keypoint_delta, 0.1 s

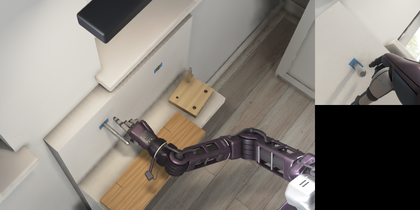R -101 1338 532, -58 64 50, -49 -77 42, 60, tips 13 -10 103, 13 89 104, 5 37 64, -8 34 55, -18 33 50. Base. Camera 1569, 0 91 42, 100 0 0

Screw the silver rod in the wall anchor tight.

R501501499495495504501501499t500505500i500495500m500500499r500500500l500500500 B500500500
